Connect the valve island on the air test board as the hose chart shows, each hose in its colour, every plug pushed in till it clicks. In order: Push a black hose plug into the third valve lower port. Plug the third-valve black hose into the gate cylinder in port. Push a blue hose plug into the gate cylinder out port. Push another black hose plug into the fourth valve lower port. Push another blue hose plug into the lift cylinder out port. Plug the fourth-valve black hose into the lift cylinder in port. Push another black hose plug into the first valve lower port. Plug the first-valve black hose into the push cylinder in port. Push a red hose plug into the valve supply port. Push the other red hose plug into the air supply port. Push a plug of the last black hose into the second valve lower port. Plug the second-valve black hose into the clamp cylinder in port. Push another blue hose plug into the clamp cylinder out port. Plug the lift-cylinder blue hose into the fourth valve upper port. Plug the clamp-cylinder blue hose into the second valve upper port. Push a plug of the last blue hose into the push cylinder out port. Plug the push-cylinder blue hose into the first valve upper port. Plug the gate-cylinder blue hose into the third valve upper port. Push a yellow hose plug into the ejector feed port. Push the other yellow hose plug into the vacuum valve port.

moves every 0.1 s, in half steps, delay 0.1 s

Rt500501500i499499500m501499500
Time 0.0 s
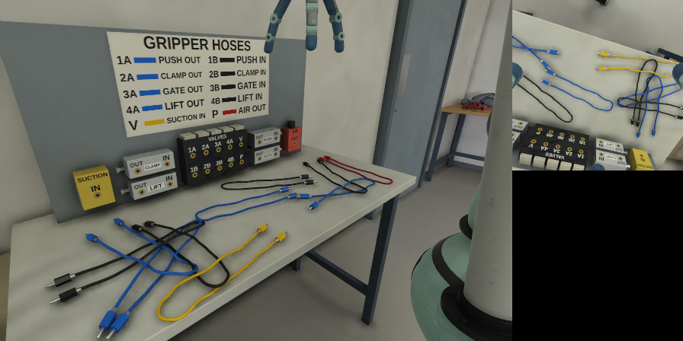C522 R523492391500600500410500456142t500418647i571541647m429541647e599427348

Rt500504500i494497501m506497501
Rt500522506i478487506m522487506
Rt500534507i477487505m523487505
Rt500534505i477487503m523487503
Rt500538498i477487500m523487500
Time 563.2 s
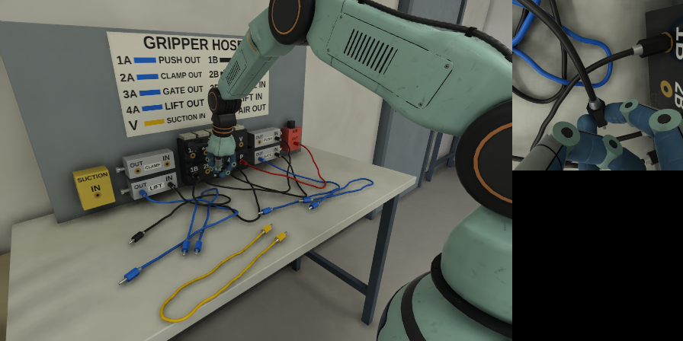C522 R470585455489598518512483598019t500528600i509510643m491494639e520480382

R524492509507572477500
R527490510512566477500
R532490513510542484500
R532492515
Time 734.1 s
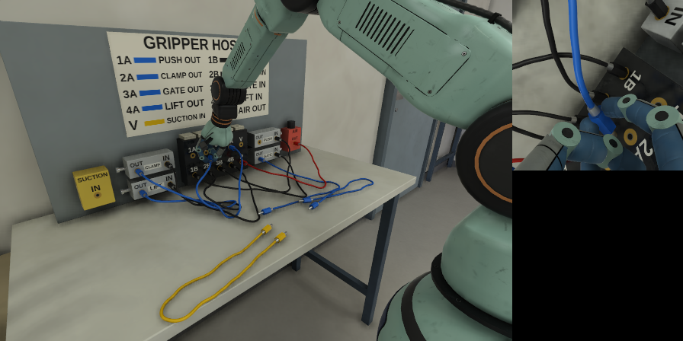C522 R463572457469589533439455565020t500528600i512506645m489498640e523468376

hold
R500500500
hold
R498500501
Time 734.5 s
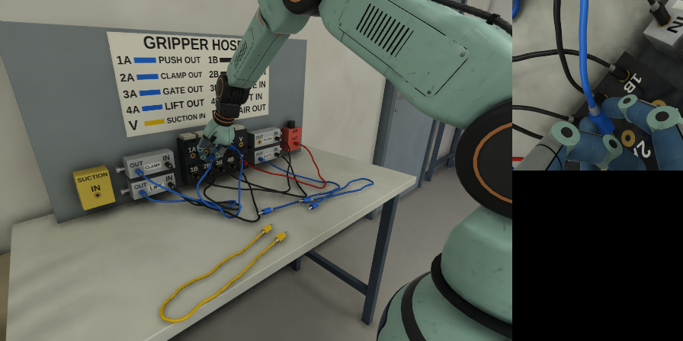C522 R464572458467589531435455561019t500528600i512506645m489497640e525469378

R489498506
R482496510
R481498513
R483502514
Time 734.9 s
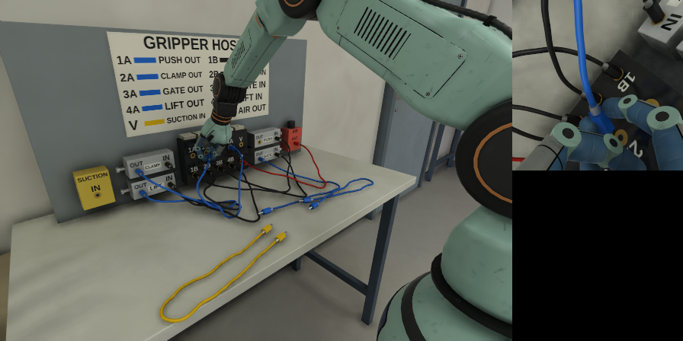C522 R461572459467589531435455561020t500528600i512507645m489497640e524470378

R490500509
hold
hold
hold
R501502502
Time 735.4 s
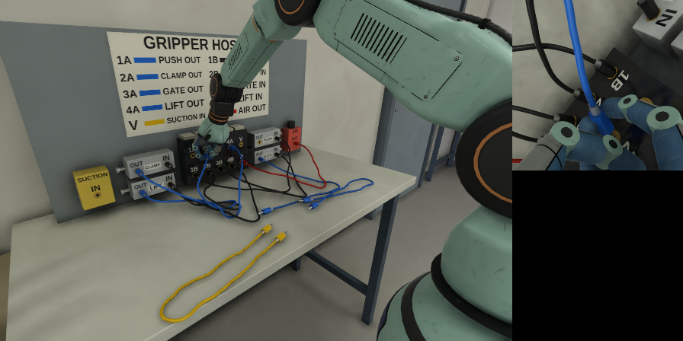C522 R459572461467589531435455561020t500528600i512507645m489497640e523473379

R499504504
R496504508
R496504508
R498504507
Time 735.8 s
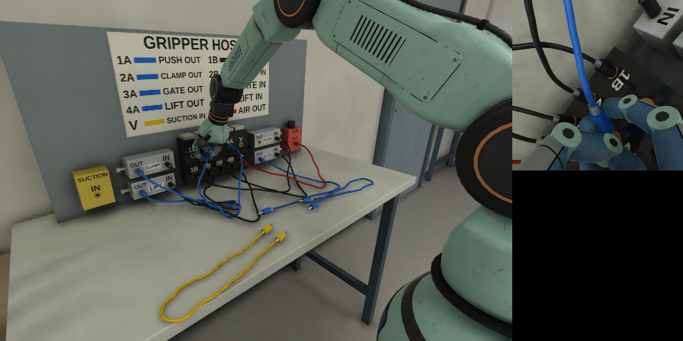C522 R459572462467589531435455561019t500528600i512506645m489497640e522474380

R500502506
R499502504
R499502504
R499502504
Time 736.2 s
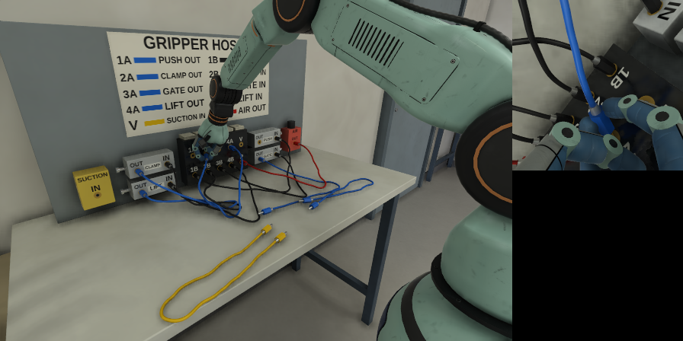C522 R459573463467589531435455561020t500528600i512507645m489497640e522475381

R499502504
hold
R500500500
hold
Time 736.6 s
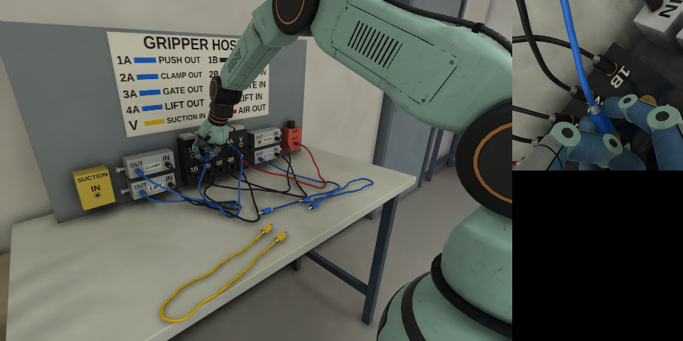C522 R459573464467589531435455561019t500528600i513506645m490496639e522476381

hold
hold
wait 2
R499502503
R497502505
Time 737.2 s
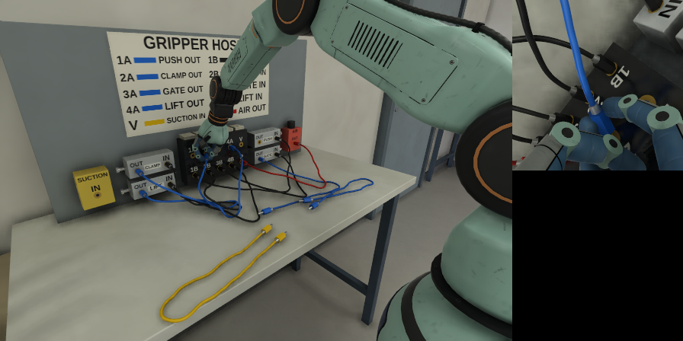C522 R459573464467589531435455561019t500528600i513506645m490496639e522476381

R500498506499498498500
R502494506497496497500
R506494504496496495500
R508494506496494495500
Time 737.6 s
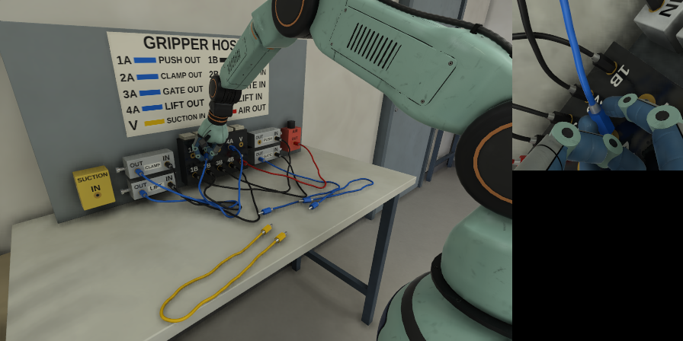C522 R458573464468590529434457561019t500528600i513506645m491495639e522477382

R509492508494492494500
R511492507494492494500
R511492507494496494500
R509490508496498493500
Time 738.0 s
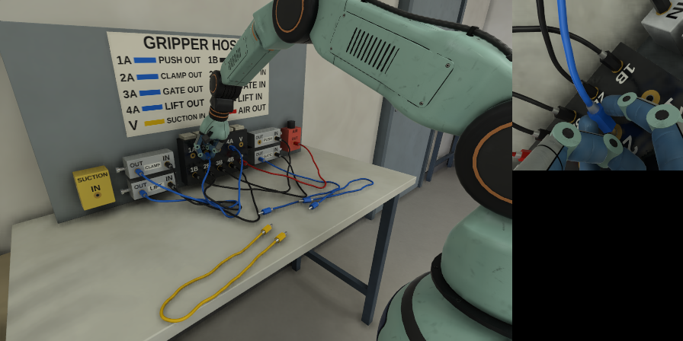C522 R460572465471593524428462559019t500528600i514504645m491495638e522479383

R504494507
R502498506499498498500
hold
hold
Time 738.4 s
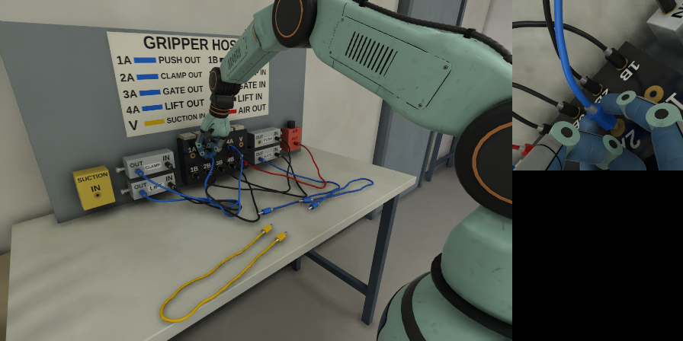C522 R461571466473594521426466558019t500528600i515503645m491496639e522481384

hold
R504496505502498506500
R507494508504496507500
R504494511504498505500
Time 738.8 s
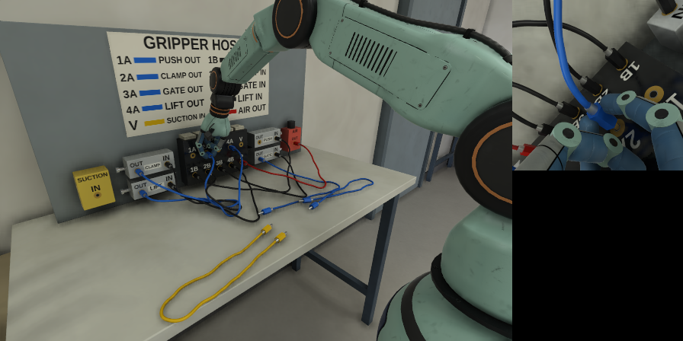C522 R462571466472594521426465557019t500528600i515503645m491496639e523481384

R498496513
R494494515
R492496513
R490496514
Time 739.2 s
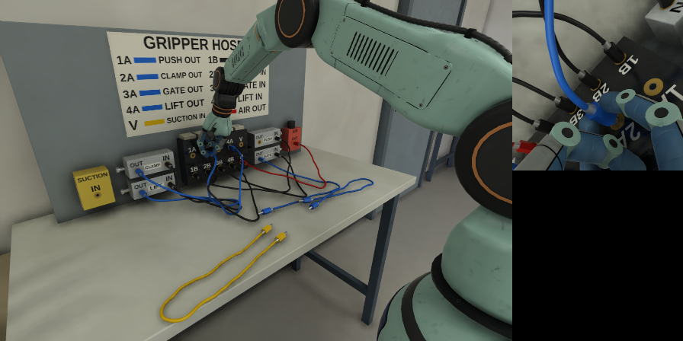C522 R462570468470593522426463556020t500528600i516501645m492495638e523481385

R490496514
R493496511
Rt500500501
R498496507t500499496
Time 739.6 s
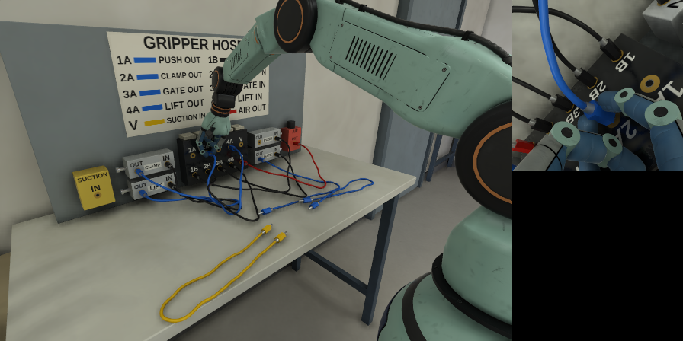C522 R461570469470593522426463556020t500527601i517499644m492494638e523483386

R501498502t500497498
R501498502t500498497
Rt500501500
Rt500502501
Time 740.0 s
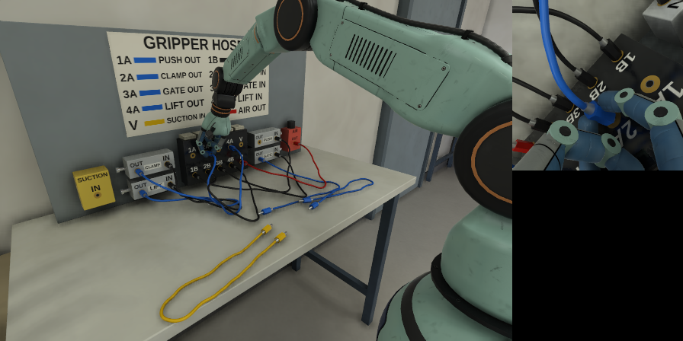C522 R461570468470593522426463556018t500526598i516500645m492495638e523482385

hold
Rt500501503i500503499m493504504
Rt500501503i508505498m491505500
Rt500501503m492505499
Ri508505498m492506499
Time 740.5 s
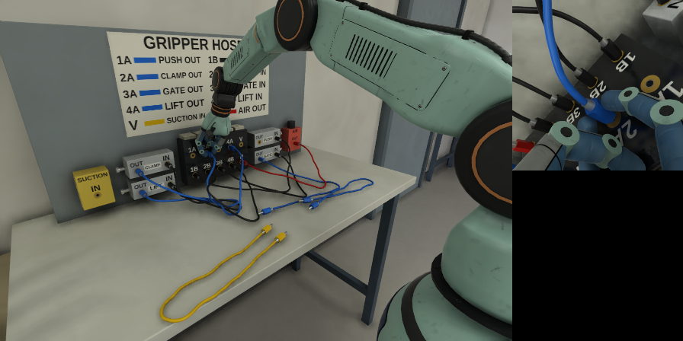C522 R461570468470593522426462556025t500528601i521503644m489495638e523482385

Rt500500499i506503501m493508500
Rt500500498i502501502m492512503
R497498505i499499501m490515506
Ri498498501m488518509
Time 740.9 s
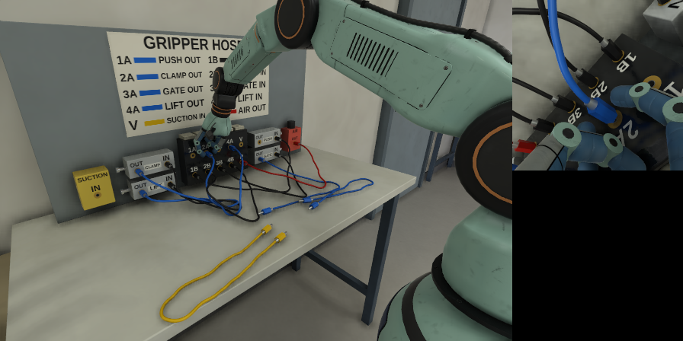C522 R461570468470592523427462557031t500528601i527506644m485497636e523481385

Rt500500501m488519508
Ri499499500m488520507
Rt500500502m489518505
Ri499500500m490515502
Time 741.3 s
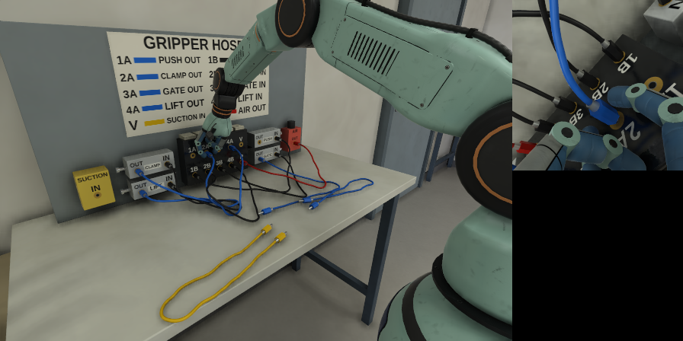C522 R462570468470592523428462557035t500528602i525504644m477504644e523481385

Rm492512500
R496496508500498500500m494509498
R503496495503510503500m494508497
R510498478506524504500m493507498
R514502466506528504500m494502499
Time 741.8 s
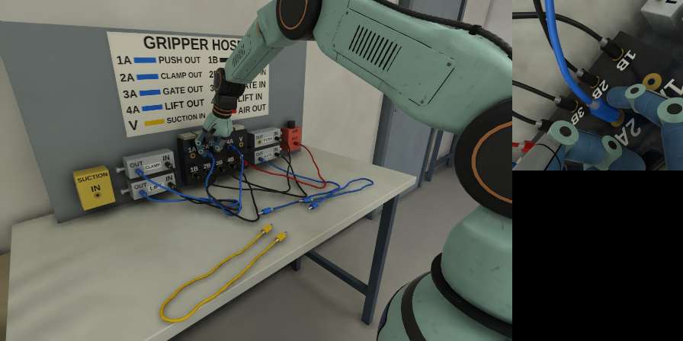C522 R462570467469591528433458561038t500528603i524505644m474510640e524478383

R513500468506526506500i498503501m503498503
R506498481503516503500i497505502m509498503
R502500493i497505502m510499503
Rm507500503
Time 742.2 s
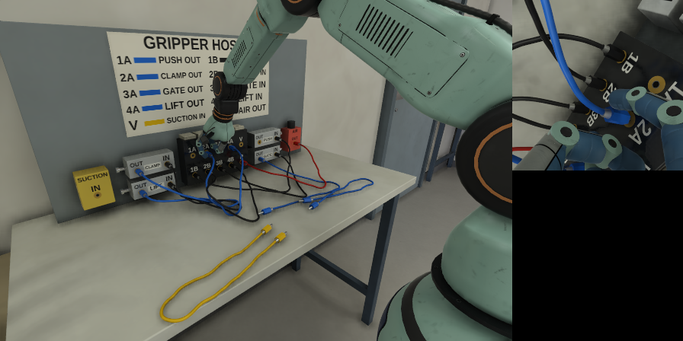C522 R464570462471589536444454569036t500528603i522508646m476510643e524469378

Ri498502500m503501503
Ri491497500m509497501
Ri491496501m509496501
Ri491495500m509496501
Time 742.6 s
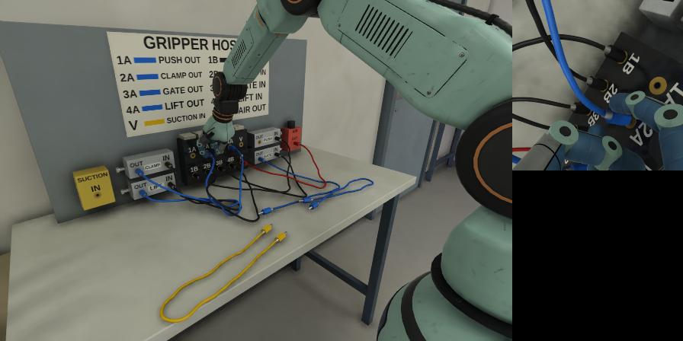C522 R464570461471589535444455569029t500528603i517509647m483509646e524469378

Ri490494498m509495500
Ri492496498m507496499
Ri494497498m505497499
Ri491496497m505498498
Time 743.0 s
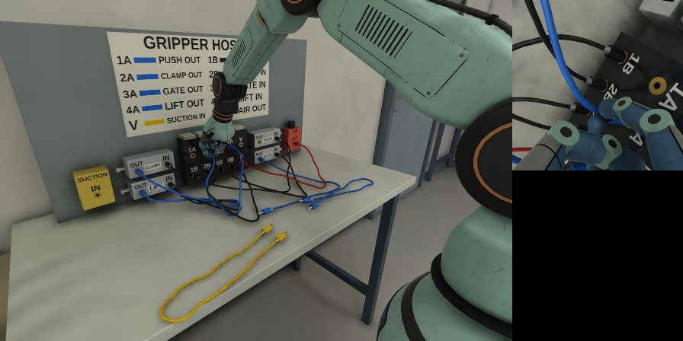C522 R464570462471589535444455569016t500528603i509505647m491504647e524469378

Ri488495495m508497497
Rt500500499i485494493m511496495
Rt500500498i484493491m514496494
Ri484494489m516496491
Ri485495490m518496489
hold
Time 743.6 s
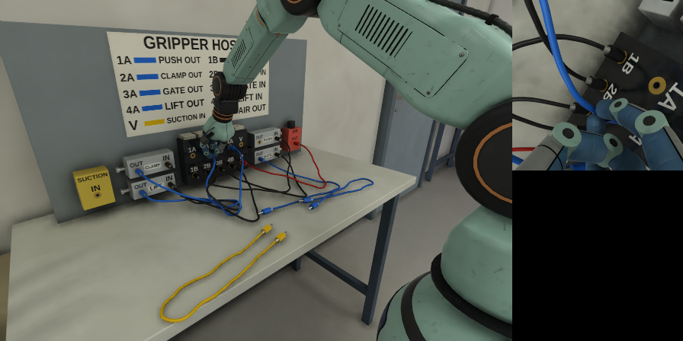C522 R464570462471589535444454569014t500528601i507503647m492503647e524469378

R500500500
R499498504
R497496509
R494494513t500500502i497501499m502502499
R492494515i494504498m504505499
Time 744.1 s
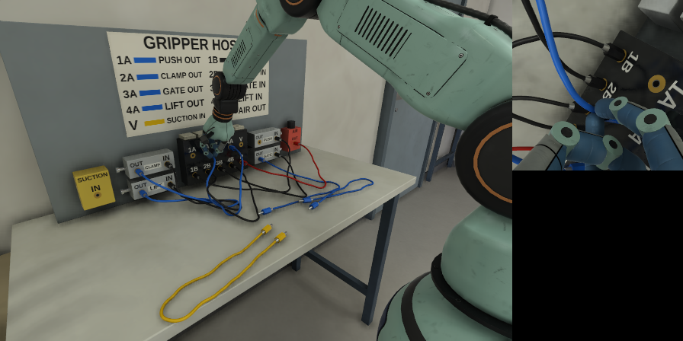C522 R464570462472589535444455569013t500528601i508501646m493500645e524470378

R489494516t500500499i491508498m506509500
R487494517i488511497m509512499
R485494520i487510497m510512499
R485496524i487510496m510512499
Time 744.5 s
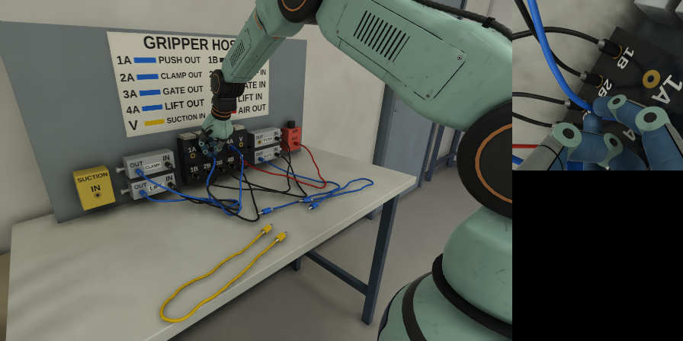C522 R463569464472590535444456570014t500528601i509499646m492499645e523472379

R484498522
R487502517
R483502514503500503500
R483500514t500500502
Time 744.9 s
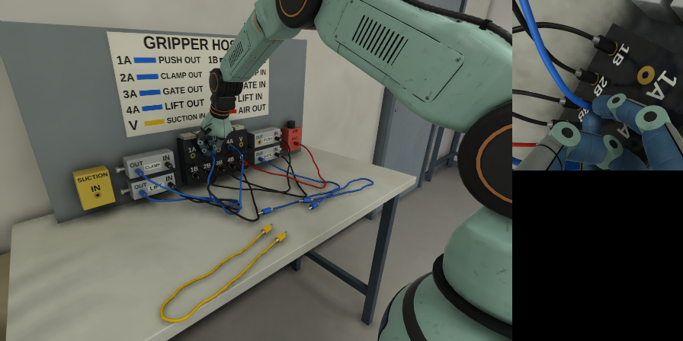C522 R462568466472590534444456570015t500528600i510498645m492498645e523474380

R485498513
R486496515
Rt500500499
hold
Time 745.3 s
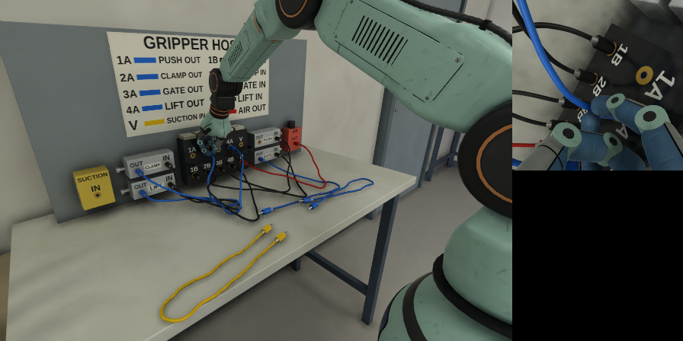C522 R462568466472590534444456570015t500528602i509496645m492497645e523474380

Ri489511498m508512500
hold
R489498512
R497500503
R506504494
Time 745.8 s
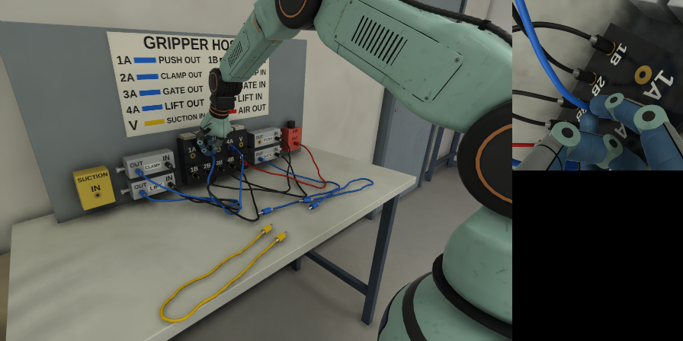C522 R462568466472590534444455570016t500528601i509496645m492496645e523474380

R511506488
R512506486t500500502i488506496m509507498
R508504491i487501495m509503497
R503502497t500500499i487499494m509501496
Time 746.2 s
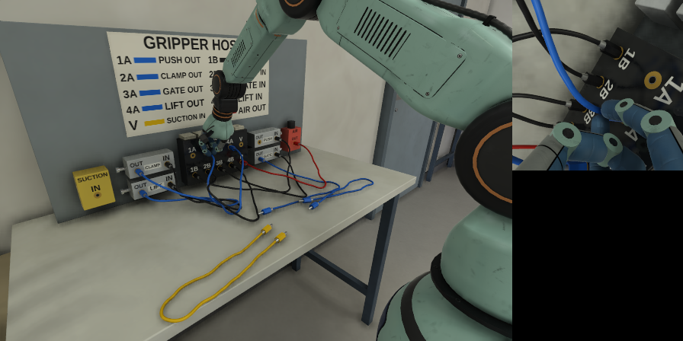C522 R464569463471589535444454569019t500528602i509508647m492508648e524470379

Ri487500494m510502496
Ri487501494m510503496
Ri507505500m492505500
Ri509504499m491504499
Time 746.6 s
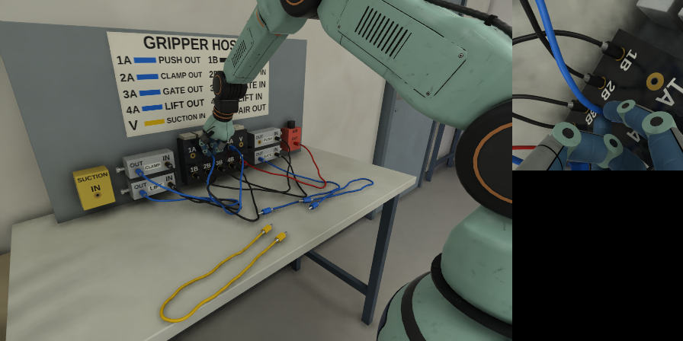C522 R464569463471589535444454569021t500528600i509510648m492511648e524470378

Rt500500501i510502499m490502499
Rt500500502i512504500m489503500
Ri505501501m495500501
Ri501499500m498499500
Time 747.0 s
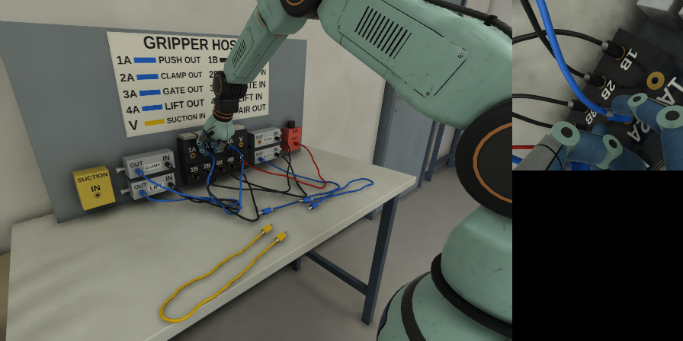C522 R464569463471589535444454569035t500528602i520514647m481514647e524470378

Rm501498500
Rm501498499
Ri500498500
hold
Ri500499500
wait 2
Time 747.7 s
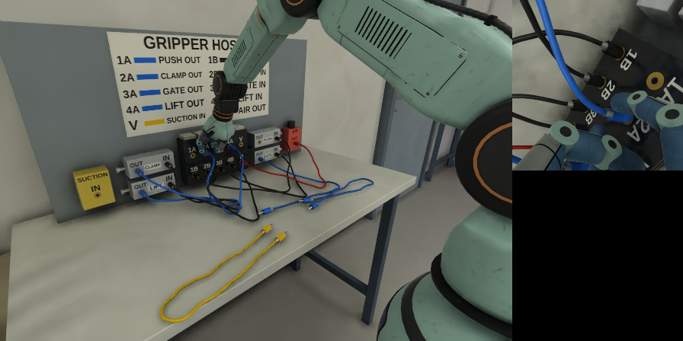C522 R464569463471589535444454569033t500528602i520511647m481512647e524470378

R521484481499496498500
R543470459500486494500
R565464441501464483500
R576468431500444475500
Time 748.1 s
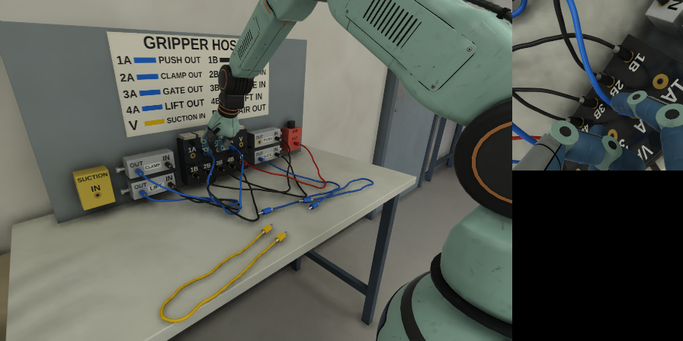C522 R471565457472590533437456564033t500528602i520512647m481512647e527464375

R579478432500430473500
R579488434498424473500
R578496437497422478500
R577502439494422483500
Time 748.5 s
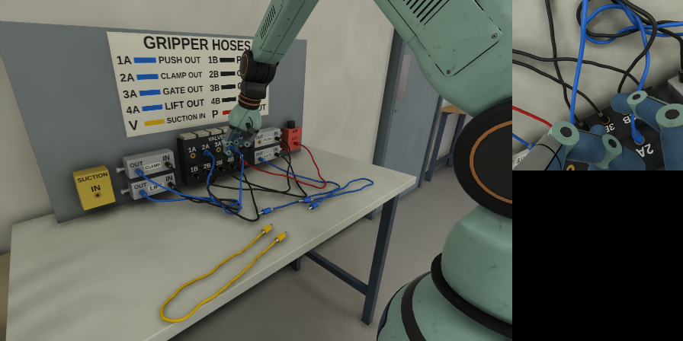C522 R488561441476595520407471522033t500528602i520512647m481512647e536452368

R577512441491422486500
R576524442491422490500
R565552449486428496500
R552574460482438497500
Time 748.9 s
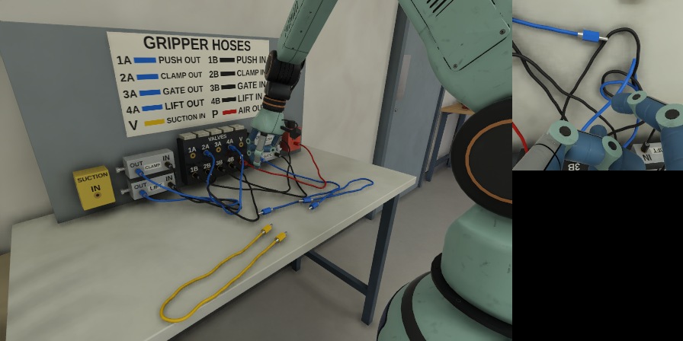C522 R504565427477597501408479468033t500528602i520512647m481512647e543447366

R536582474487456498500
R518570486492478501500
R508542493
R504514499500498500500
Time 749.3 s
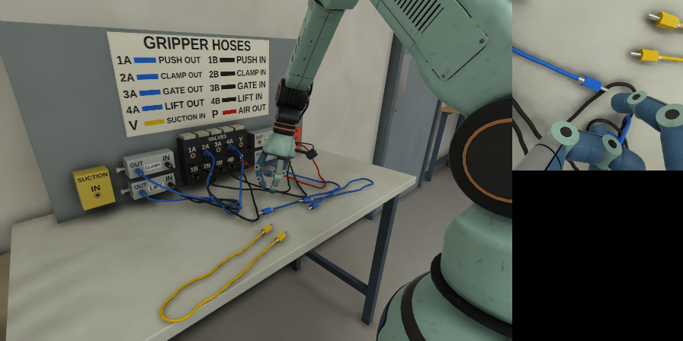C522 R510581422479597486420475446033t500528602i520512647m481512647e542455375

hold
hold
R499500498
R501500496 B502499500
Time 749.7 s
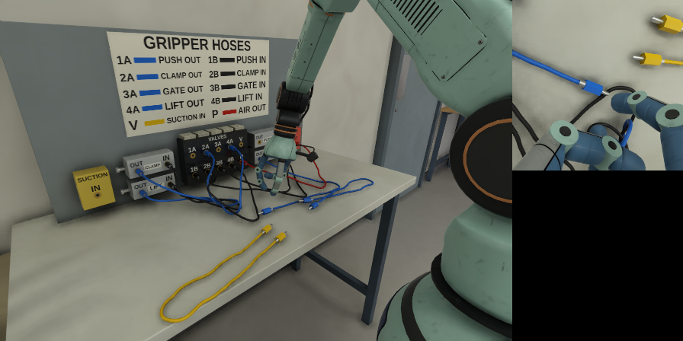C522 R511582422479597487420475445033t500528602i520512647m481512647e542456376

R503500489 B504498500
R503500484 B507496500
R505500482 B510495500
R506500479 B511494500
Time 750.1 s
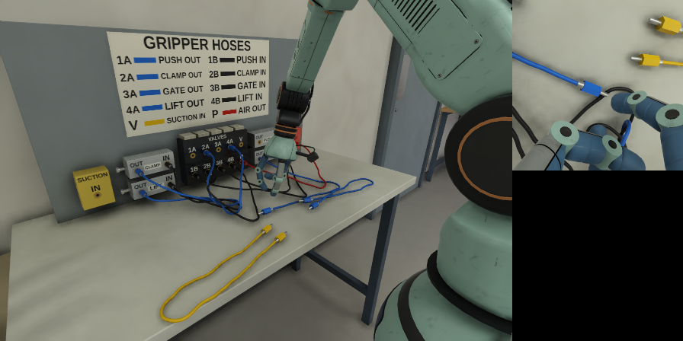C522 R511582421479597487420476445033t500528602i520512647m481512647e542455377

R505500475 B512494500
R506500473 B512494500
R505500477 B511495500
R505500482 B509496500
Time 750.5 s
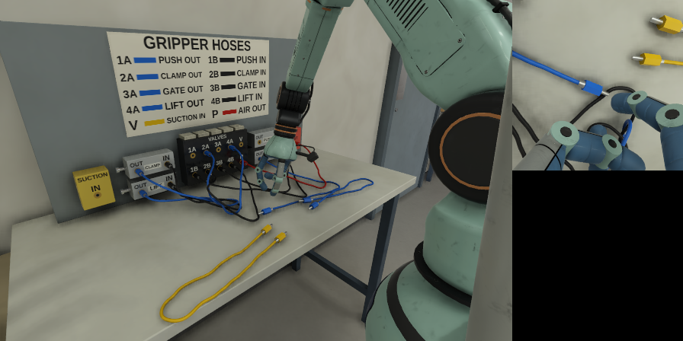C522 R511582422480597487420476445033t500528602i520512647m481512647e541452380

R505500484 B507497500
B504498499
hold
hold
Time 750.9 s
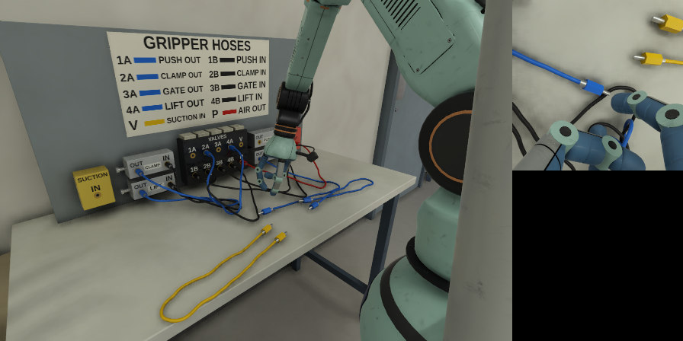C522 R511582422480597487420476446033t500528602i520512647m481512647e541451382

hold
hold
R500500500
hold
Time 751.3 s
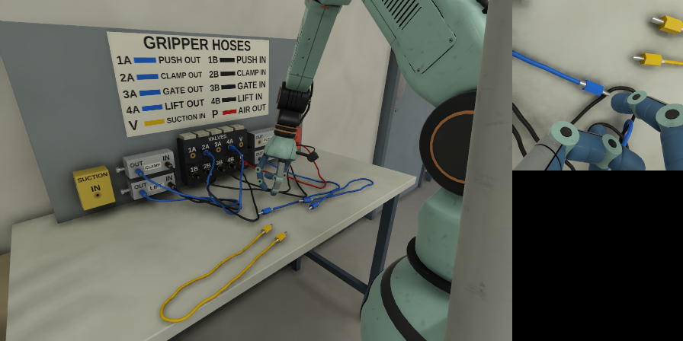C522 R511582422480597487420476446033t500528602i520512647m481512647e541451382

hold
R528500508
R560500516500498500500
R583500521500488500500
R595500526499478498500
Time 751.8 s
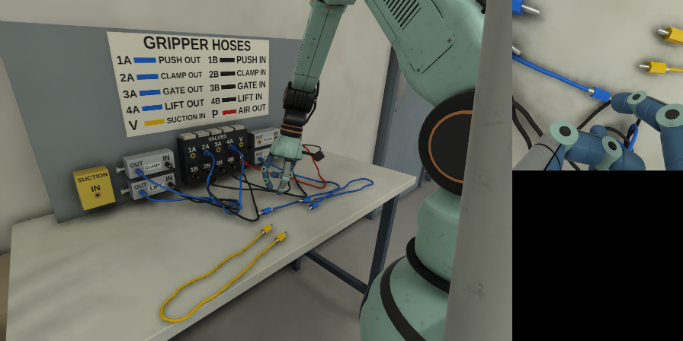C522 R517582423480597486420475445033t500528602i520512647m481512647e544451383

R597500527499474498500
R594500524500476500500
R583500521500484500500
R566500516
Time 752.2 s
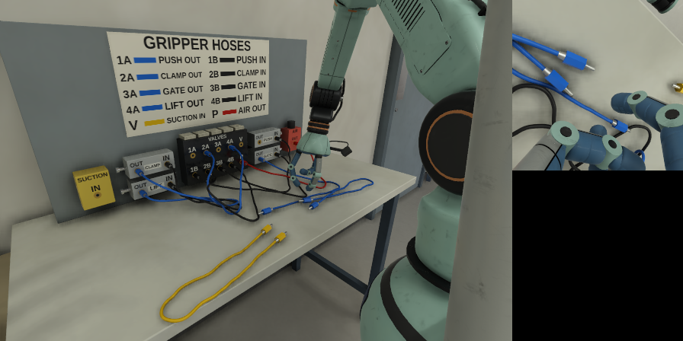C522 R538582428482597483431475432033t500528602i520512647m481512647e553452387

R537500509
R511500503501500497500
hold
hold
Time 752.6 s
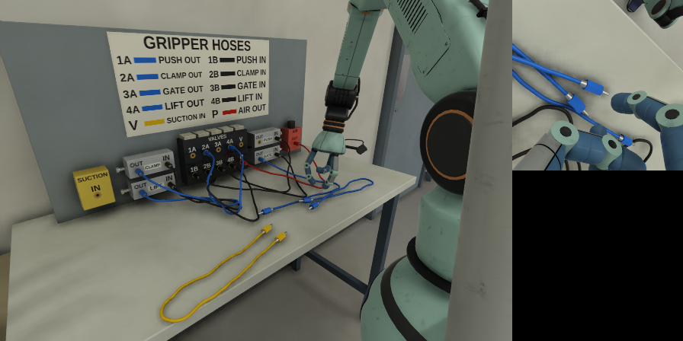C522 R547582430483597483433476430033t500528602i520512647m481512647e557452388

R497528505501502497500
R494556508504502494500
R492564509504502494500
R494560506505502496500
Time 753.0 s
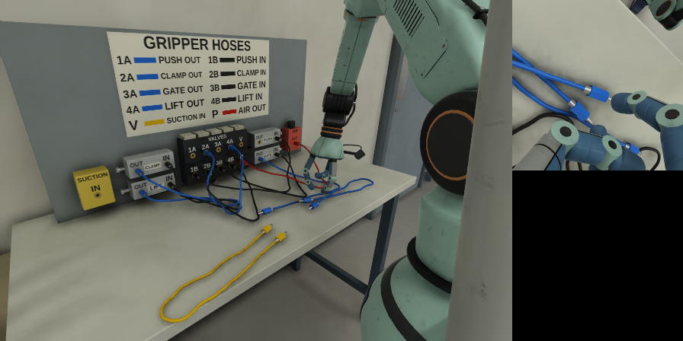C522 R547588431485598484432478430033t500528602i520512647m481512647e556455391

R497548503
R500534500
R500518500
hold
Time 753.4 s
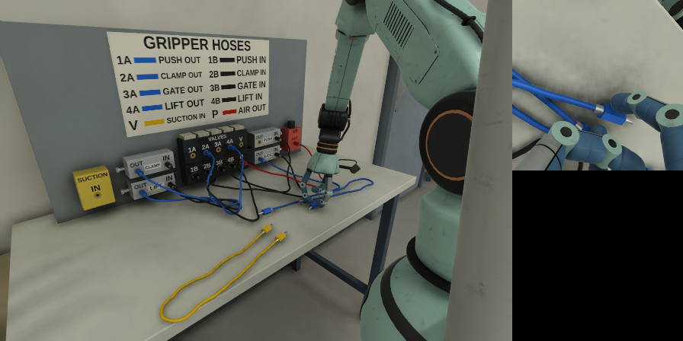C522 R546598432487598486431481431033t500528602i520512647m481512647e554462397

Rm499499500
Ri499500500
hold
R497500499m499500501
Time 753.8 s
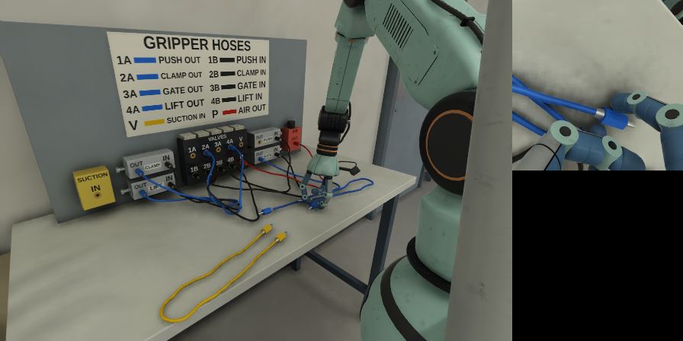C522 R546599432487598486431481431033t500528602i520511647m481511646e554462397

Rm498500501
R497500499m498501501
hold
Rm498502501
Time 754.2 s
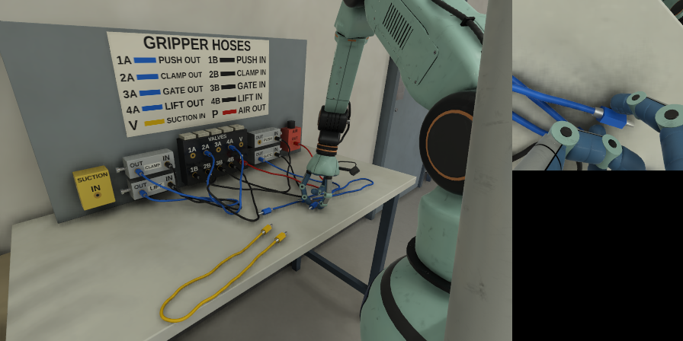C522 R546599432487598486431481431033t500528602i519511647m480511647e554462397

Rm498503501
Ri494496501m498503500
Ri487492494m499501500
Ri491495496m506496501
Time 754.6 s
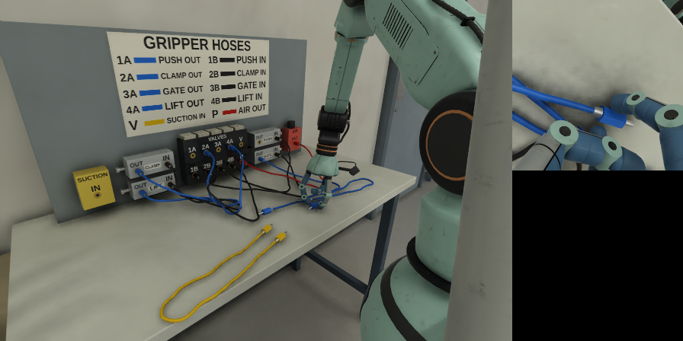C522 R546599432487598486431481431033t500528602i518511647m479513647e554462397

Ri496498500m513492494
Ri488493492m499499499
Rm506496501
Ri488494492m513493493
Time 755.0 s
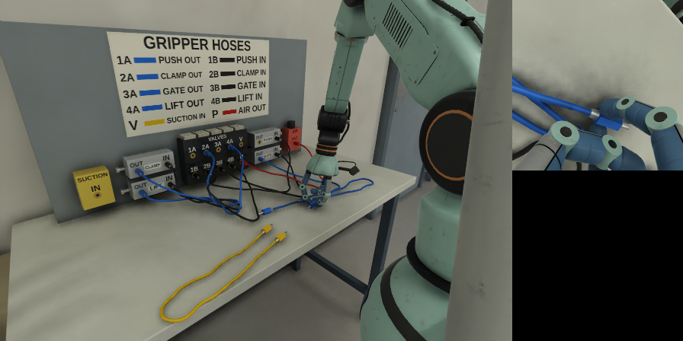C522 R546599432487598486431481431023t500528602i510505644m483510646e554462397

Rm515493493
Ri492500497m513494492
Rt500500499i491503497m510496495
Rm508496495
